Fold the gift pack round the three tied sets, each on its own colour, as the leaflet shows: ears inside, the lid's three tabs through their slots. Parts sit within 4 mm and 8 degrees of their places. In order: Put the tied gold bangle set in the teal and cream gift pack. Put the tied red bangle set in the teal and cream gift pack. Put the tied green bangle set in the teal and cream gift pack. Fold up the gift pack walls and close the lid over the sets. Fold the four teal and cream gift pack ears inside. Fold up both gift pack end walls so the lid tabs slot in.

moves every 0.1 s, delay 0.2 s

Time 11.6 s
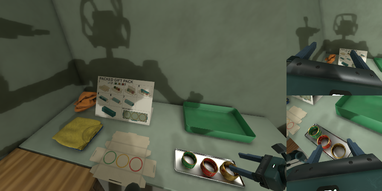C535 R600625302460568562584500554080e607585195 L387494308507513599597522491110e370560247 E495534

hold
R501514499
R503528498
R502533501
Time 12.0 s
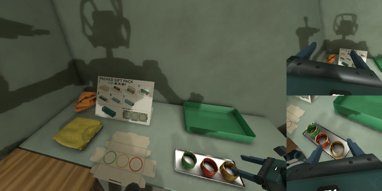C535 R601628302461568562585500553080e607586194 L387494308507513599597522491110e370560247 E495534

R498530505
R496524507
R496518506
R498510503
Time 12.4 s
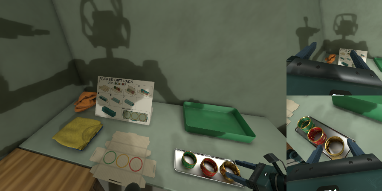C535 R600640303461568562585500553080e605590196 L387494308507513599597522491110e370560247 E495534

hold
R500500500
hold
R500500500500500500482
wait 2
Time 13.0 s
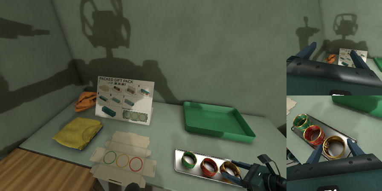C535 R600643304461568562585500553080e604592198 L387494308507513599597522491110e370560247 E495534

hold
hold
hold
R500500500499500500496
R500498500
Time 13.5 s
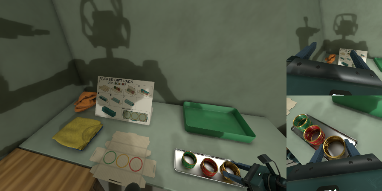C535 R600643304461568562585500553065e604592198 L387494308507513599597522491110e370560247 E495534

R500484500
R496470501500499500500
R482470506501497500500
R466478512501495500500
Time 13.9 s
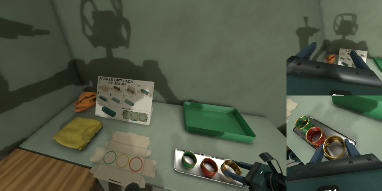C535 R599637304461569561584500554065e606589197 L387494308507513599597522491110e370560247 E495534

R456486516500494500500
R451491518500494501500
R450493518500493501500
R450493517500493500500
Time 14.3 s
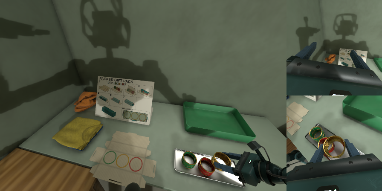C535 R582630311456568558580500560065e610590204 L387494308507513599597522491110e370560247 E495534

R449493515500493500500
R449493514500493501500
R449493512500493501500
R448493510500493500500
